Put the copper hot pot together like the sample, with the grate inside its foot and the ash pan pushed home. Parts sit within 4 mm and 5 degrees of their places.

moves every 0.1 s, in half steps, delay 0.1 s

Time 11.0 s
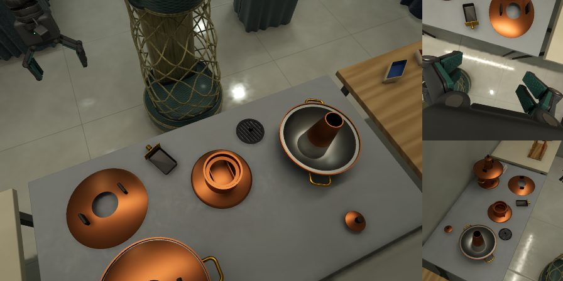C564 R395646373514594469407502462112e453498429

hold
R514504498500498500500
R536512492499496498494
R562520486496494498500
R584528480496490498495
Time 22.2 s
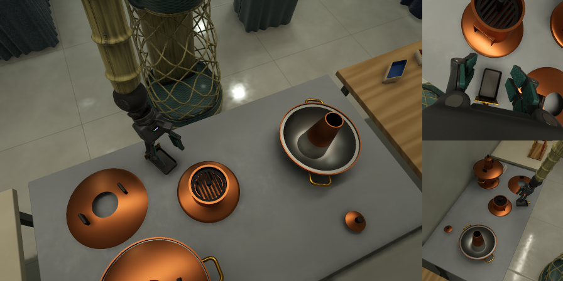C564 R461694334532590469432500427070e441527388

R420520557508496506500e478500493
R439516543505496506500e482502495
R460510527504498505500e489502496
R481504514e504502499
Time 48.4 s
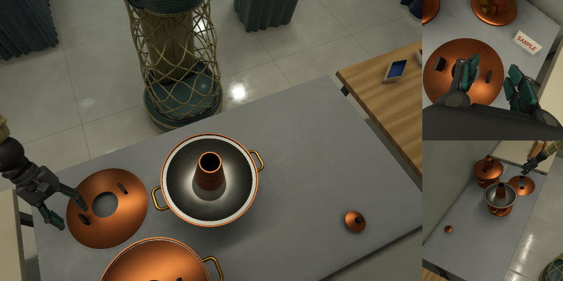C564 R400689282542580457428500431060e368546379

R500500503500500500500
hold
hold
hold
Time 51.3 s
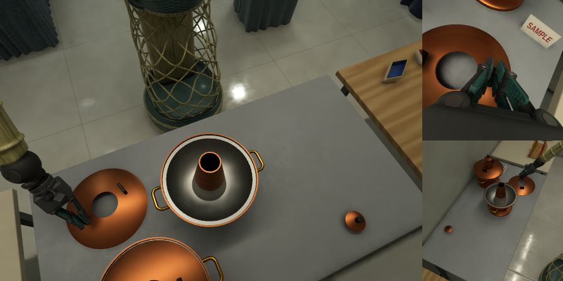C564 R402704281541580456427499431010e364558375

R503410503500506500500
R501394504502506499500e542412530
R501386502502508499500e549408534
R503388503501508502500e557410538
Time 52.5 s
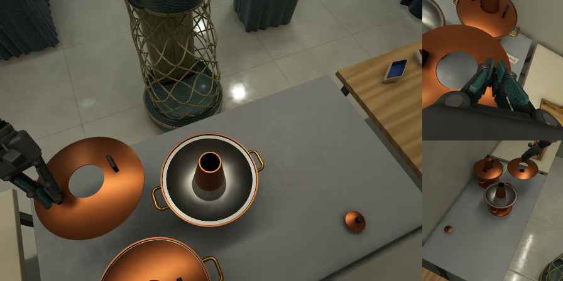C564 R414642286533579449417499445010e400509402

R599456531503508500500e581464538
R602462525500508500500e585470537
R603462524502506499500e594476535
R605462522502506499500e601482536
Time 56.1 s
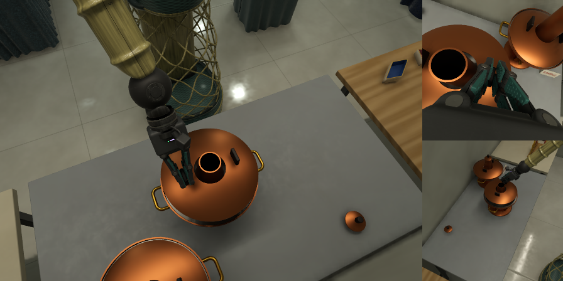C564 R483655299525580446409501459010e419517392

R500512500
R500528500
R499534498
R500530500500498497500
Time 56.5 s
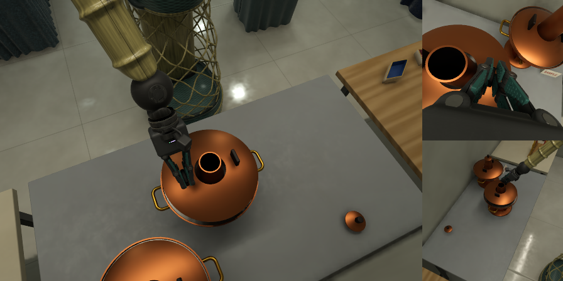C564 R483659299525580446408501460010e415522388

R500524503
R501520504
R501516502
R502512499500500500510
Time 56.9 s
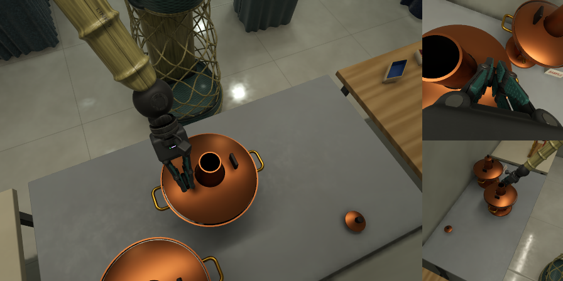C564 R483665299526580446409502459010e410527383

R501506502500500500509
hold
hold
hold
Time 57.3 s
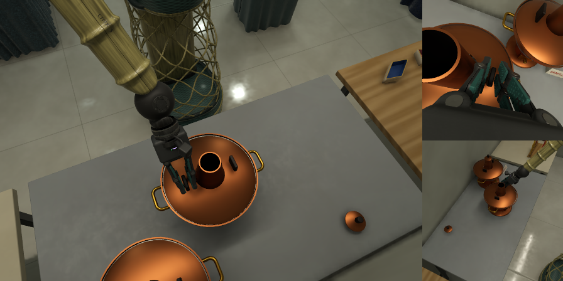C564 R483666299526580446409501459019e410528382

hold
hold
R497478508
R493454514
R493426519e531432560
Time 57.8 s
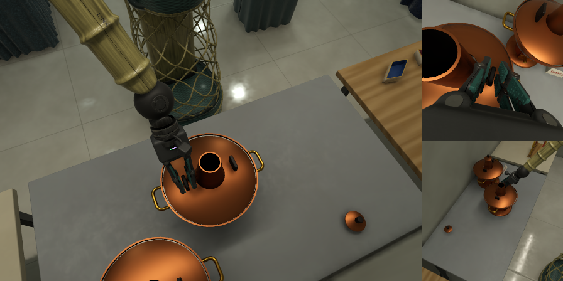C564 R483663299526580446409502459019e410524386

R492414521e556418579
R495420510e569426578
R499432498e544450557
R501442492e488476529
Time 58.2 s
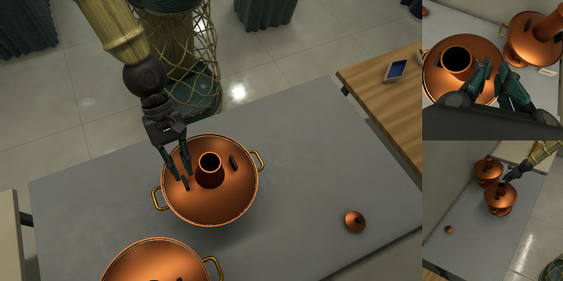C564 R481646302526580446409502459019e420510400

R500450494e444492506
R502456499e436500497
R504470499
hold
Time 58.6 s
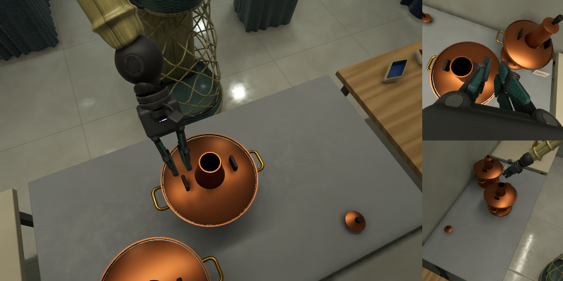C564 R481636301526580446409502459019e409509401

hold
hold
R498498501
hold
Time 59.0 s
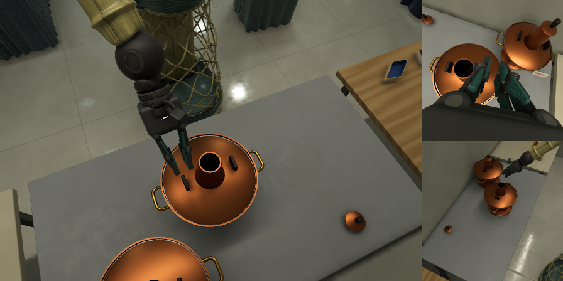C564 R482636301526580446409502459019e409509401

B502500500
B510500500
B523500500
B536500500
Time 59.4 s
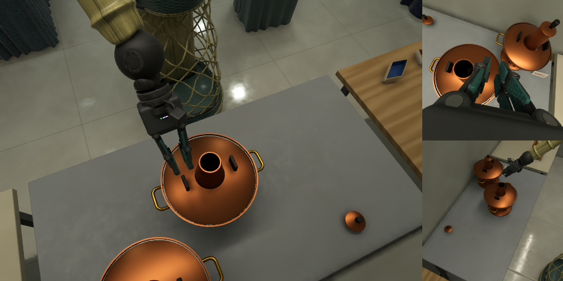C564 R483635299526580445409502459019e411508397

R505508493501500502500 B547500499
B553500499
B555500499
B552500499
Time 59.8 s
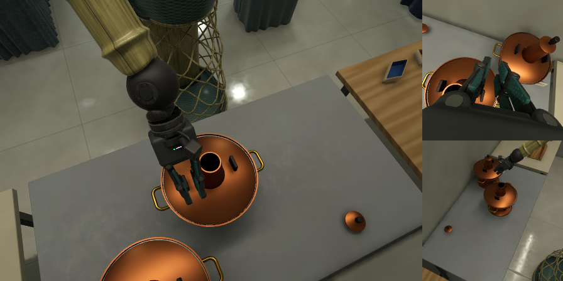C564 R492636280525580446409501459019e420509377

B546500499
B537500500
B523500500
hold
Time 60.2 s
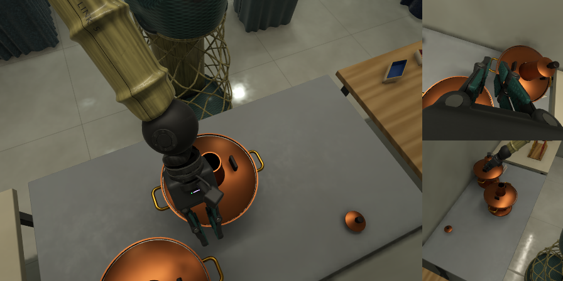C564 R499636263525580446409501459019e426509363

hold
hold
hold
hold
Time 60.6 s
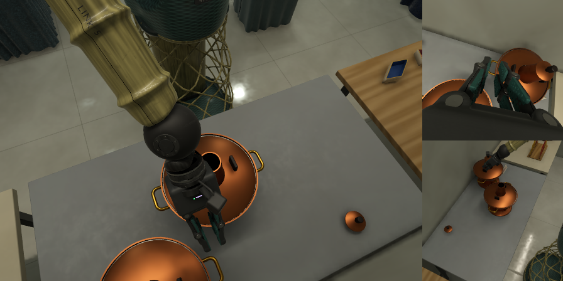C564 R499635263525580446409501459019e427509363

hold
hold
hold
hold
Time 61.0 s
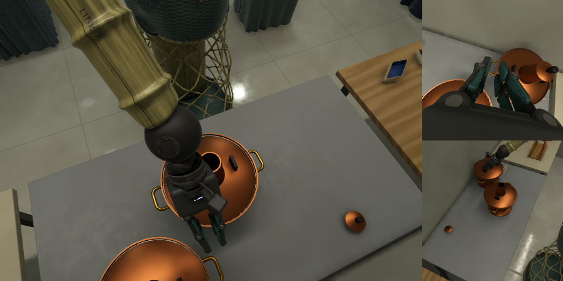C564 R499635263525580446409501459019e427509363

hold
R522510504500498500504
R547522512500496500509
R574536515500494500500
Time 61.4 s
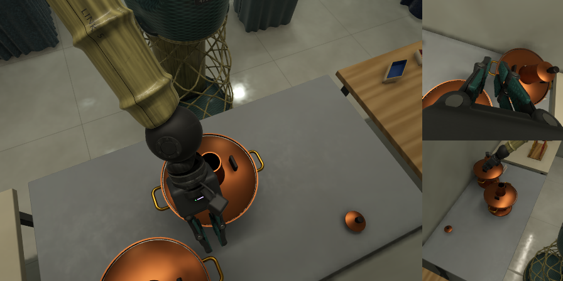C564 R502637263526580446409502458026e432509362

R592546517500490500507
R598548521498490501500
R598550521500490500506e652518521
R602548522500490500500e612530506
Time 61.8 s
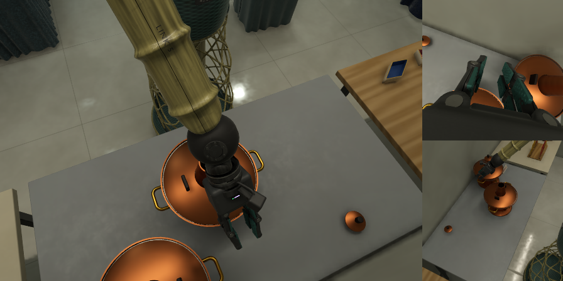C564 R522647267529580448412501452039e460512364

R601548521499490498507e558542478
R597548519499488498500e536546466
R597546516499488498507e536548466
R602546519499488498500e539552469
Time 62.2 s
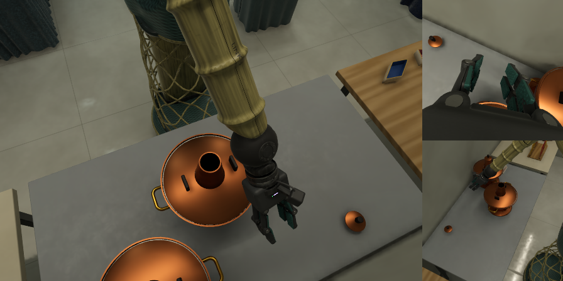C564 R543658271534580450416501445052e472522359

R602546519497488500508e546554476
R599546519497488500500e554554482
R598548518500488500506e562554488
R599548519500488500500e563556493
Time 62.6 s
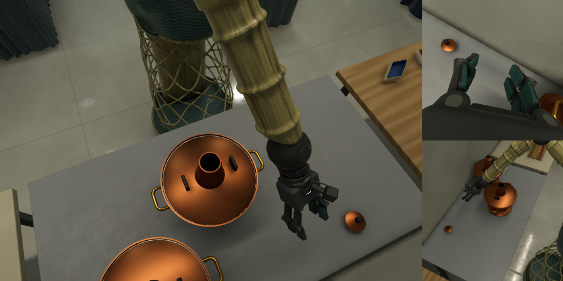C564 R565669275538580453421500438067e486533356

R602548519499488498500e540566476
R601546518499488498500e512576453
R595546515499490498500e514578458
R594546513499490498500e534578475
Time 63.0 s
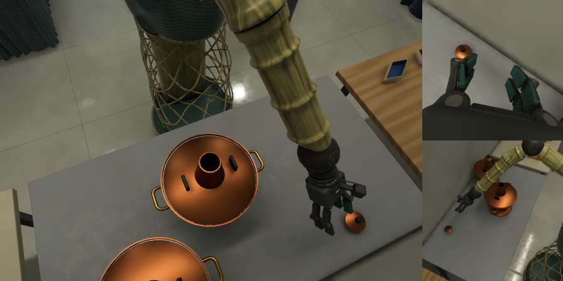C564 R587679280541580456427500432070e493549350

R601546518499490498500e543578486
R599544519499490498500
R588544516499490498500
R565532510
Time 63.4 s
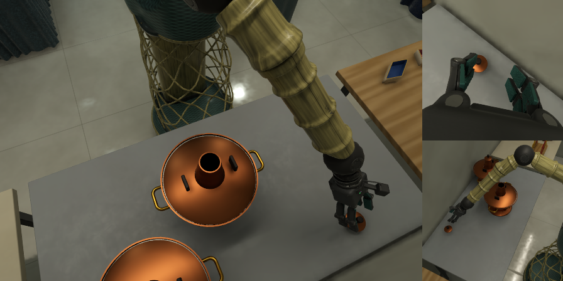C564 R610691284545579459433500426070e502566347

R541518504499496498500
R521506503
R508500501
R503500500
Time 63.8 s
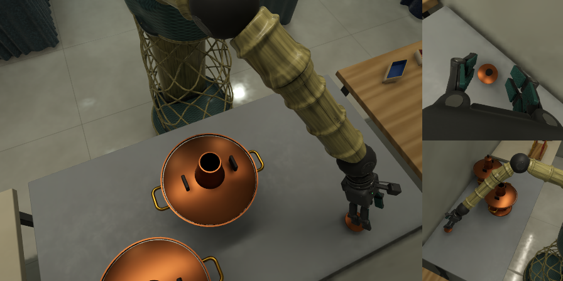C564 R616694285546579459434500425070e505571347

hold
hold
hold
hold
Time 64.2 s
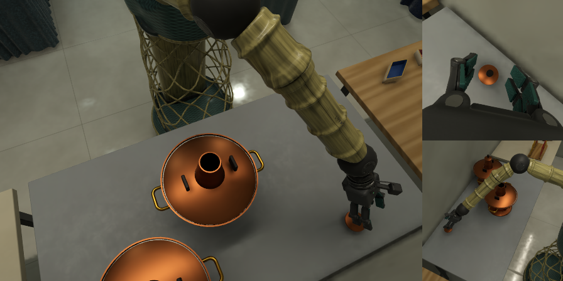C564 R616694285546579459434500425070e505571347

hold
R497500500
hold
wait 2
R505518496500500500488
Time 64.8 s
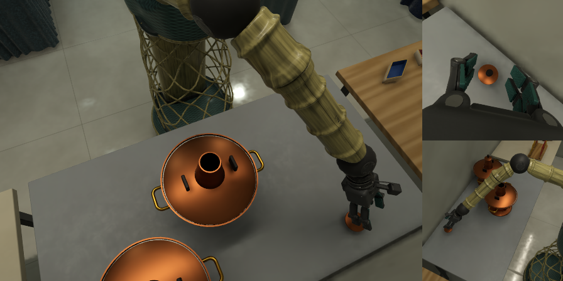C564 R616694285546579459434500425070e505571347

R509538489500500500473
R512556487
R514556485500500500483
R512546489
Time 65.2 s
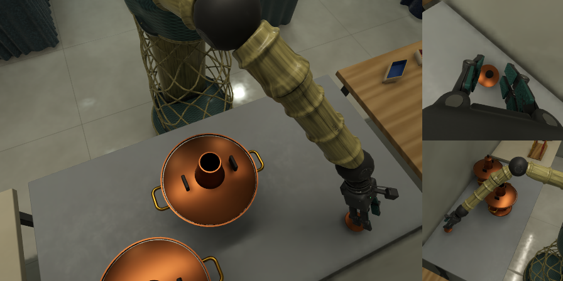C564 R618703283546579460434500425041e507582345

R509530492e499542490
R505516496e496524493
Re503506500
hold
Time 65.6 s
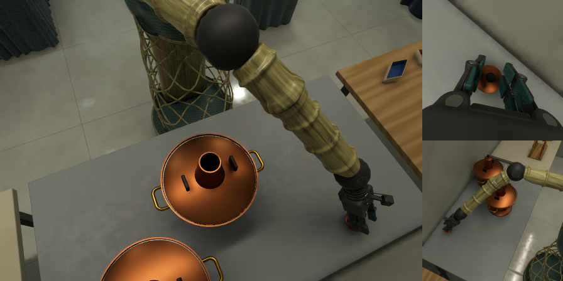C564 R619709281546579460434500425040e507588344

R501498502500500500460
hold
hold
hold
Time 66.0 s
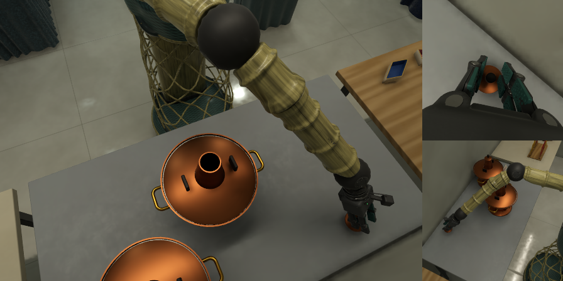C564 R620709281546579460434500425019e507588344

hold
hold
R500476500
R498452501500502500500
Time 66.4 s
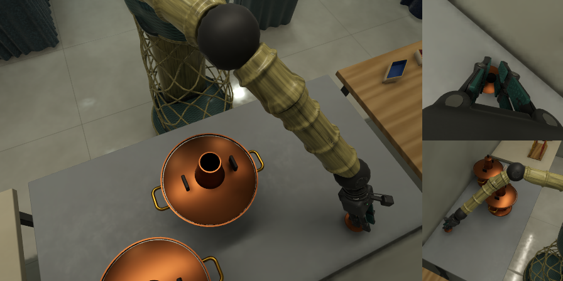C564 R620707281546579460434500425019e507586344

R488436505500504500500
R475434511500508500500
R451432519500508500500
R427434529501508502500e482384534
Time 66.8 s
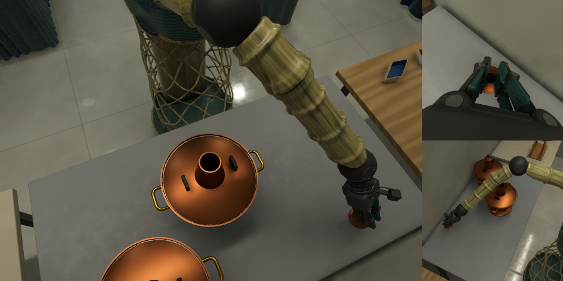C564 R614693283545579457431501428019e506569349

R411436532500508503500e462390523
R406440535501508502500e440402507
R406444535501508502500e429412501
R407446536501508502500e425420499
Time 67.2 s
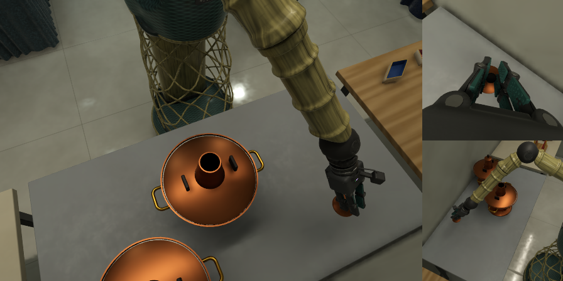C564 R595680290542579455427500432019e495547352

R407444539501510502500e422424502
R405444538501510502500
R407444536501508502500
R408444538500508500500
